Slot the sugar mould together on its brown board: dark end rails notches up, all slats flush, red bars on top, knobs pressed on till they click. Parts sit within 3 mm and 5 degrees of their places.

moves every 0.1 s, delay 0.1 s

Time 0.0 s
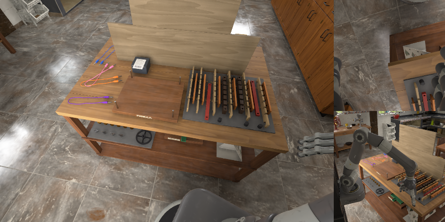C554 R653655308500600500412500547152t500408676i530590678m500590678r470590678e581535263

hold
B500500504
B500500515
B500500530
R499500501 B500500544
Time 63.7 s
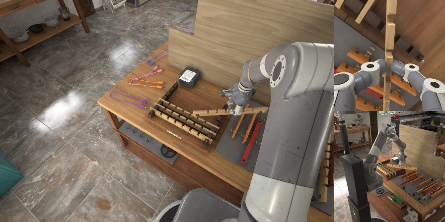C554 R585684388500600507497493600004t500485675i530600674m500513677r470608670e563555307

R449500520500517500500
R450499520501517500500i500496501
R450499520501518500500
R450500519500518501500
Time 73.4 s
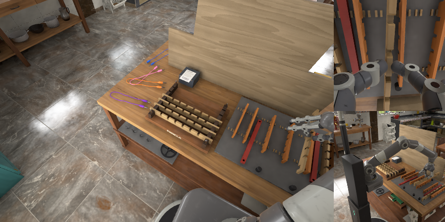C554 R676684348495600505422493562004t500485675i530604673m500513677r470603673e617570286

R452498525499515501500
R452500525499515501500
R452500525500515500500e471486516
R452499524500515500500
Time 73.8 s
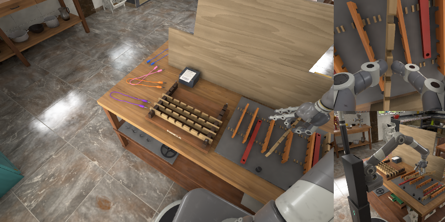C554 R655683358496600505438493578004t500485675i530602674m500513677r470604673e605562291

R452500524500515501500
R452500525500515501500
R453500525500515500500
R452499525500515500500
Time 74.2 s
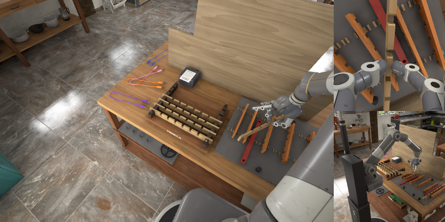C554 R636684368497600506456493589004t500485675i530602674m500513677r470604673e593558297

R451500525500515500500
R452500525500515500500
R452499525500514500500
R452499524501514500500
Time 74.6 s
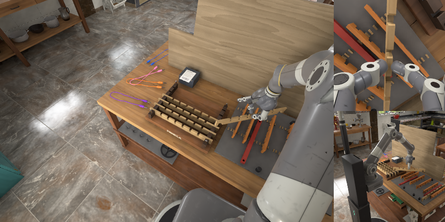C554 R612684380499600507480493598004t500485675i530602674m500513677r470604673e580556303

R452500524501515500500
R453500524500515500500
R452500525500515500500
R452500525500515500500
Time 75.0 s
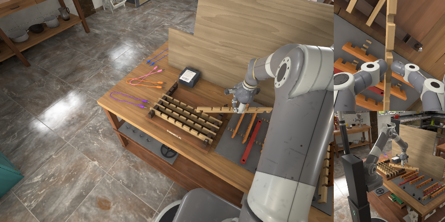C554 R591684391500600507503493600004t500485675i530602674m500513677r470604673e567557309

R452499525500515500500
R452499525501515500500
R452500525501515500500
R453499525501514500500
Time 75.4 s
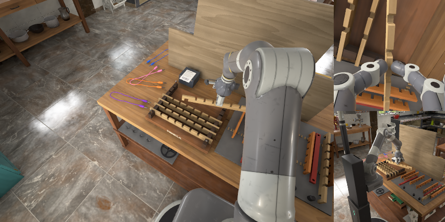C554 R570684402502600507526493596004t500485675i530602674m500513677r470605673e554561314

R452500525500514500500
R455502523500515500500e469521513
R459505521501514500500
R469511516501510500500
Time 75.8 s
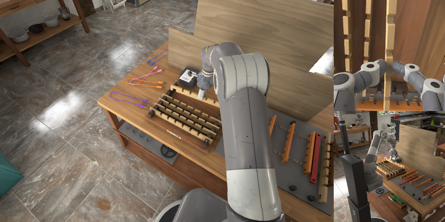C554 R549684412504600506547493588004t500485675i530602674m500513677r470605672e541569320

R483519509
R494520504501501501500
R499515502
R500507500
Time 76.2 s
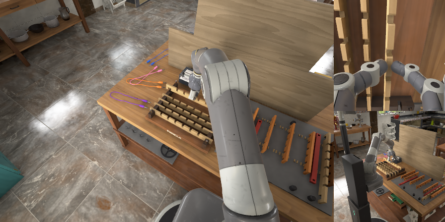C554 R542691416504600506554492584004t500485675i530602674m500513677r470605672e535576324

R500503499500500500500
hold
R500499500
hold
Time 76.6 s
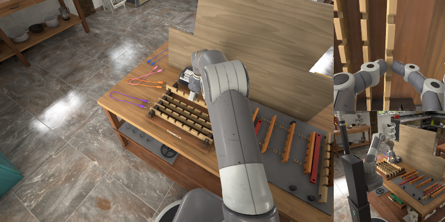C554 R542693416504600506554492584004t500485675i530602674m500513677r470605672e535577324

R500501500
R499505499501500498500
R499508499502501498500
R499509500
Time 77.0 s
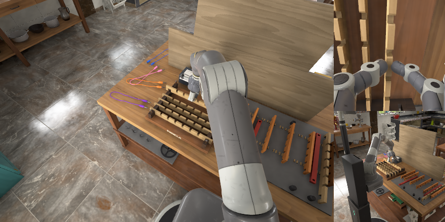C554 R542694416505600507553491584004t500485675i530602674m500513677r470605672e534578324

R501510500
R501511500
R500511499
R500511499
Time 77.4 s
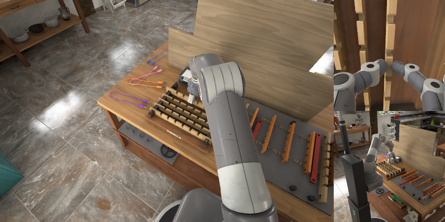C554 R542699416506599508554490584004t500485675i530602674m500513677r470605672e534580325

R500511500
R500511500
R500508500
hold
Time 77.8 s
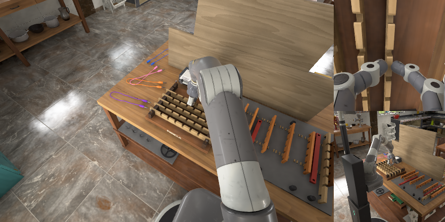C554 R542704416506600508554490584004t500485675i530602674m500513677r470605672e534582327

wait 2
Rt500507497i500503498m500490496r500502499
R500499500t500499500i500501500m500499500r500501500
R500498500t500498500m500501500
R500497500t500497500m500502500
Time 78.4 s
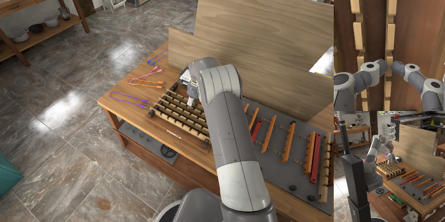C554 R542704416506599508554490583006t500485675i530601675m500513677r470606672e534583327

R500490500t500498500m500503500
R501481499t500501500i500517488m500498500r500517487
R507469495500499500500t500507498i500518487m500489496
R515463491500497500500t500512496i500511492m500481493r500511492
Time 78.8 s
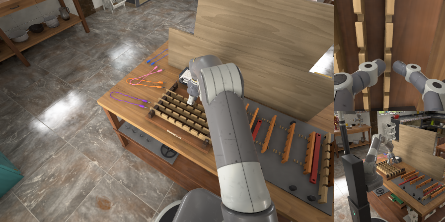C554 R542700416506599508554490583010t500482675i530605672m500516678r470607671e534580326

R529471483499492500500t500501500i500510491m500499500r500511491
R541486476499488500500t500496502i500508493m500508504r500505496
R546495473499486500500t500496502m500508503r500505496
R547498472499486500500r500503497
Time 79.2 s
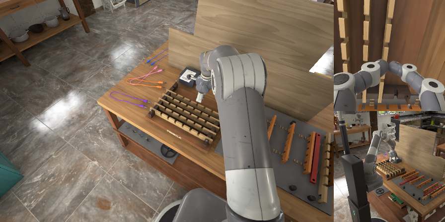C554 R554688409505599509544490589001t500486675i530622659m500510677r470621660e541568319

R547500471499487500500r500503497
R548500472499487500500r500504497
R548500472499487500500
R547500472499487500500r500503497
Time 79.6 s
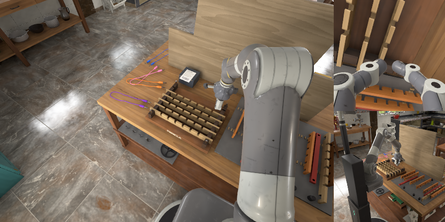C554 R575688397503600509524490597008t500484676i530625657m500515678r470622659e555560313

R547500472499487500500r500501499
R547499473500487500500
R548500472500487500500
R548500472499487500500
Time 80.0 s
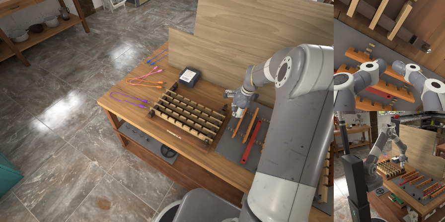C554 R596688385501600509504491599008t500483676i530625657m500515678r470625657e569556307

R547500472499487500500
R547500472499488500500e526498486
R547500472500488500500e526500486
R547500472500487500500e527502485
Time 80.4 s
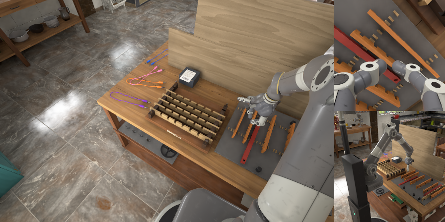C554 R617688372500600509484492598008t500483676i530625657m500515678r470625657e582555300

R547500471499487500500
R547500472499487500500
R547500473500487500500
R548500472500487500500
